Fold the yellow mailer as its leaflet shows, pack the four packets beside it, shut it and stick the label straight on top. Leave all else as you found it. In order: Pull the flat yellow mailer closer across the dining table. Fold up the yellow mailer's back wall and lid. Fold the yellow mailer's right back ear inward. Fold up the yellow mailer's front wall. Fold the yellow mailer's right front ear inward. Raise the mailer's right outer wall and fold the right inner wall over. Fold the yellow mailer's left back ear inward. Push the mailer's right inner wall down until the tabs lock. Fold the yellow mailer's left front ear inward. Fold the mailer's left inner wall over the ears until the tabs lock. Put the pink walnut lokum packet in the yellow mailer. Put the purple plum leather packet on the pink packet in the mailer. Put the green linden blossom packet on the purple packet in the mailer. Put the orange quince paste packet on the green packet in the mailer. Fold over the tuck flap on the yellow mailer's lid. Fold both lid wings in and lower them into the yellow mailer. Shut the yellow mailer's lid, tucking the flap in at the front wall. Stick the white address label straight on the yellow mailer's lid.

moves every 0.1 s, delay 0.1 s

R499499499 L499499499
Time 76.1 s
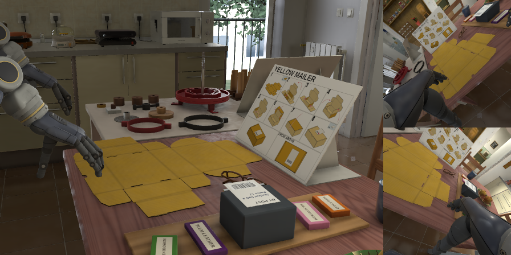C518 R432593449500600500597500524096t515488623i521606624m504606625r487607622l472604602e387585379 L395581522500600500403500476096t515512623i521394624m504394625r487393622l472396602e358586470

B498503501
B494512504
B488525509
B482536513
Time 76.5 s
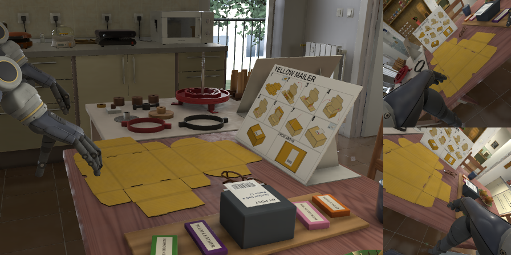C518 R428593453499600501597500525096t515488623i521606624m504606625r487607622l472604602e384585384 L391580526499600501403500475096t515512623i521394624m504394625r487393622l472396602e353586475

B477545515
B474551517
R499500500 B472554519
B472553519
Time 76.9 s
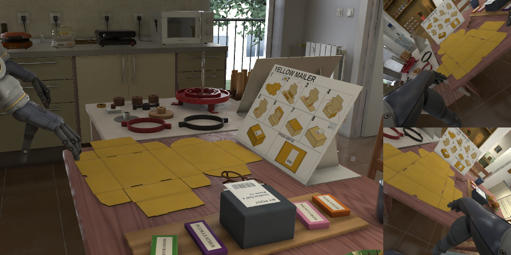C518 R409593477500600500595500531096t515488623i521606624m504606625r487607622l472604602e369585404 L368581548500600500405500469096t515512623i521394624m504394625r487393622l472396602e334586494

B474550518
B478545516
B482537513
B487526509
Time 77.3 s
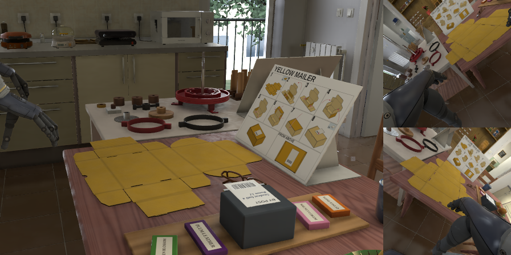C518 R390593497500600500594500535096t515488623i521606624m504606625r487607622l472604602e355585422 L346581566500600500406500465096t515512623i521394624m504394625r487393622l472396602e315586510

B492514505
hold
hold
hold
